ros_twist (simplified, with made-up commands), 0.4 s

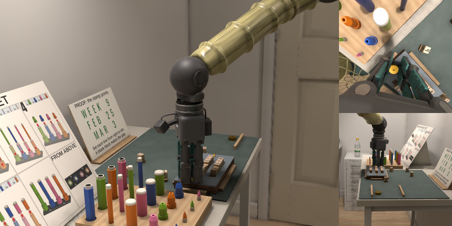R 557 202 828, 0 1 -100, 93 -36 -1, 22. Camera -220 688 1236, 84 -47 -27, -49 -87 -3

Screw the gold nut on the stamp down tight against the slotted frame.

twist: {linear: {x: 0.014, y: -0.009, z: 0.000}, angular: {x: -0.01, y: 0.01, z: -1.10}}
gripper: {position: 0.013}
